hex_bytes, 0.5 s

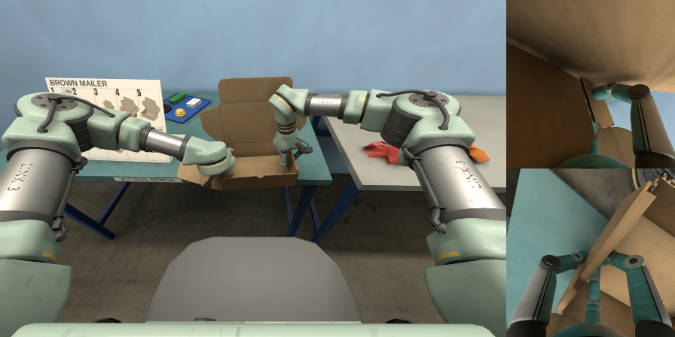R 134 452 456, 19 98 2, -98 19 -9, 6, tips 0 -12 145, 10 8 139, 0 8 140. L -107 466 457, -2 75 66, -100 0 -4, 0, tips 0 11 132, 3 -4 132, -7 -4 132. Base. Head 0 47. Camera 487, 0 73 68, 100 0 0

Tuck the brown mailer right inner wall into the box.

83D80D7007FD80D822C378005DF9099898E890F5E09479677FF7FF806800800800E6C800800800800800800800800800800800800800800
